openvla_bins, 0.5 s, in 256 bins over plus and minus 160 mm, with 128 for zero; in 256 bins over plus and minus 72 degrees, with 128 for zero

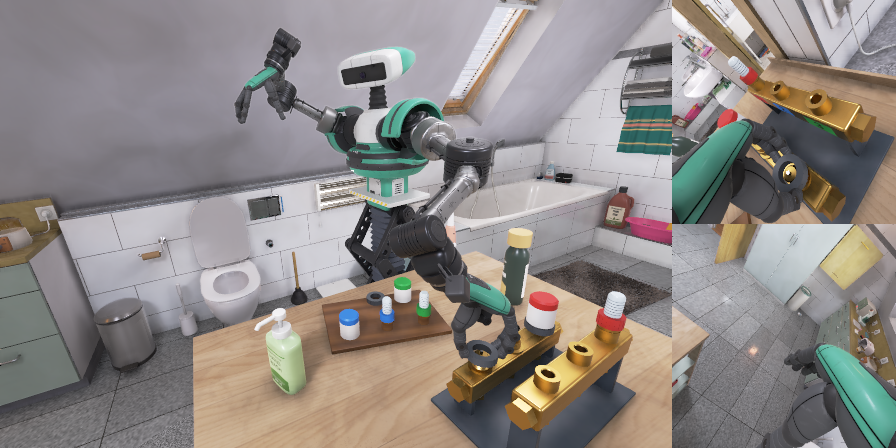R -212 -309 897, 7 94 34, -88 22 -41, 96, tips 15 -12 123, 21 106 124, 4 106 125, -13 107 122, -28 104 102. L 233 200 496, 6 94 33, -100 7 -2, 40, tips 16 -21 124, 23 -75 125, 6 -75 125, -10 -43 56, -22 -42 51. Base. Camera 1393, -7 -94 -34

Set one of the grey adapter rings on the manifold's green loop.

128 128 128 128 128 128 255 128 128 128 128 128 128 128 128 128 128 128 128 128 128 128 129 139 132 130 148 135 66 127 128 128 128 128 128 128 128 128 128 128 128 128 128 128 128 128 128
